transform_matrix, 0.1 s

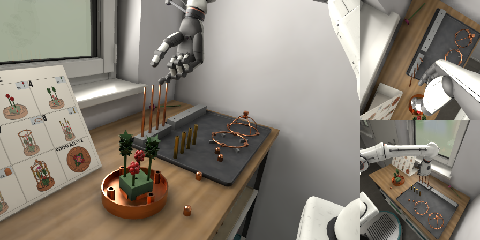R 673 -176 259, 17 82 -55, -11 -54 -84, 27, tips 21 33 176, 21 100 178, 9 62 105, -14 57 94, -30 55 85. Base. Camera 228 486 412, 44 -82 -36, -86 -50 11
matrix: 0.980 -0.107 0.169 0.673 -0.200 -0.538 0.819 -0.176 0.003 -0.836 -0.548 0.259; gripper: 0.027; thumb: 0.021 0.033 0.176; index: 0.021 0.100 0.178; middle: 0.009 0.062 0.105; ring: -0.014 0.057 0.094; little: -0.030 0.055 0.085
base: 0.000 0.000 0.000

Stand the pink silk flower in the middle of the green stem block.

matrix: 0.989 0.028 0.148 0.694 -0.099 -0.623 0.776 -0.194 0.114 -0.781 -0.614 0.263; thumb: 0.021 0.032 0.176; middle: 0.008 0.062 0.105; ring: -0.015 0.057 0.094; little: -0.030 0.055 0.084
